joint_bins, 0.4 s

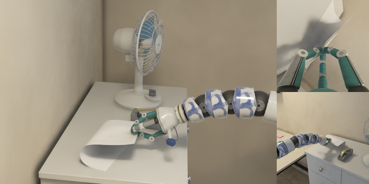R joints 12 2 -20 22 -27 -12 -15, 861 -118 81, 89 -5 -46, 46 -2 89, 2, tips 0 -10 146, 7 4 145, -7 4 146. Torso joints 839. Camera 745 984 666, 9 -92 -38, -99 -11 3

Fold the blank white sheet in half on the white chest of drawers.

147 135 118 113 38 132 216 0 128 128 128 128 128 128 128 128 128 128
